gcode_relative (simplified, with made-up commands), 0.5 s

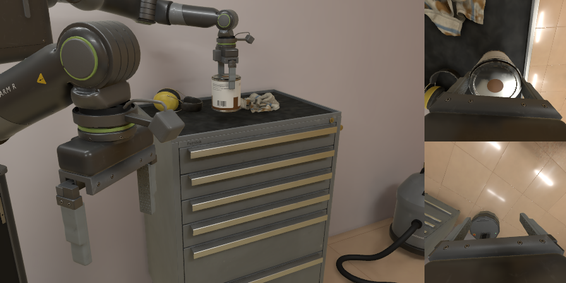R 641 -234 139, 0 0 -100, 0 -100 0, 110. L 372 650 139, 0 0 -100, 70 -72 0, 101. Camera 932 -539 395, -43 83 -34, 89 46 -1

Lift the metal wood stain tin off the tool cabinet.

T1 G91 G1 X0.6 Y5.8 Z-1.6 A1.1 B-2.2 C1.0 S110.0
T2 G91 G1 X6.5 Y-4.9 Z-0.1 A0.0 B0.0 C0.0 S86.0
